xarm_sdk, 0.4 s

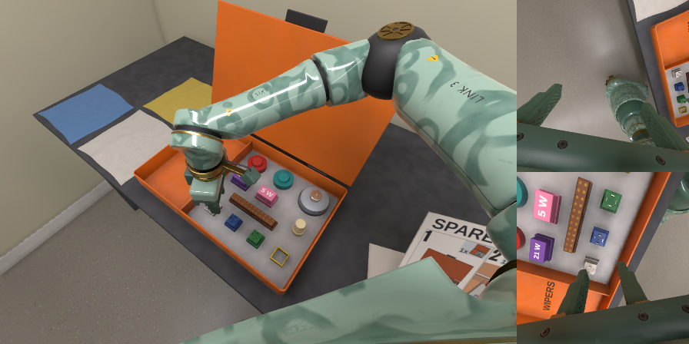R 398 -11 143, 1 0 -100, -92 38 -1, 40. L 438 364 401, 0 0 -100, 0 -100 0, 110. Base. Head -17 54. Camera 118 -21 619, 56 -17 -81, -29 -96 0
right.set_servo_cartesian([397.6, -11.3, 142.6, -179.4, 0.1, -112.6])
right.set_gripper_position(309)
left.set_servo_cartesian([438.5, 364.1, 400.7, 179.9, 0.1, 0.0])
left.set_gripper_position(850)
base.move(0.0, 0.0, 0.0)
head.move(-17.1, 54.4)

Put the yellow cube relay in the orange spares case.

right.set_servo_cartesian([375.6, -18.8, 163.9, -179.8, 0.2, -100.3])
left.set_servo_cartesian([438.5, 364.0, 400.8, 180.0, 0.0, 0.0])
head.move(-17.0, 54.4)
